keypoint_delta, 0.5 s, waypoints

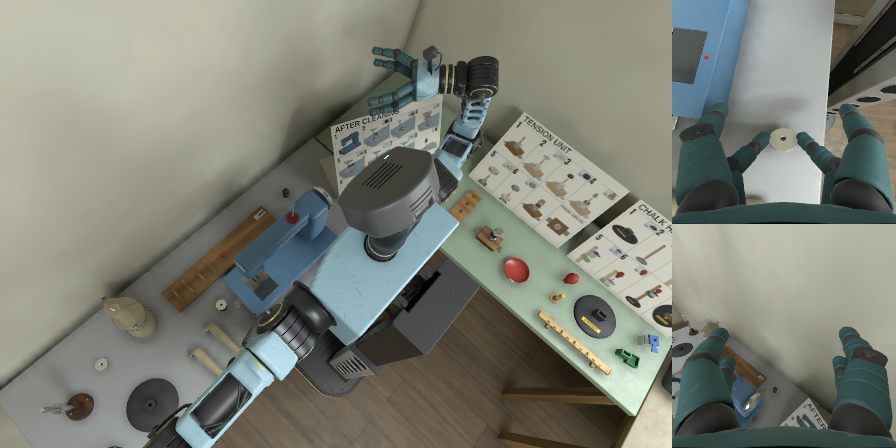R 168 670 625, -95 28 12, 9 -10 99, 112, tips 19 -66 131, 19 66 131, -19 66 131, -19 -66 131. L -27 1234 143, 34 82 46, 81 -1 -58, 112, tips 19 66 131, 19 -66 131, -19 -23 132, -19 22 132. Base. Camera 1290, 11 92 38, 99 -12 0

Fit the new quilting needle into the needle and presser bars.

R500500500500500500500500500t500500500r500500500 L515501543464527418512526468i500500500m500507498r500492498 B500500500
